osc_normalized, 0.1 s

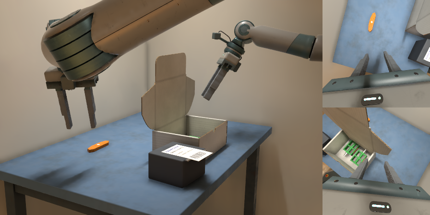R 723 34 156, 16 49 -86, 90 -43 -8, 62. L 600 516 134, 19 -18 -97, -47 -88 7, 57. Base. Camera -422 738 412, 89 -41 -22, -42 -91 0

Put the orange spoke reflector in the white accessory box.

[0.043, 0.004, 0.052, 0.078, -0.047, 0.125, 0.03, 0.130, -0.064, -0.060, -0.014, -0.058, -0.108, 0.10, 0.000, 0.000, 0.000]
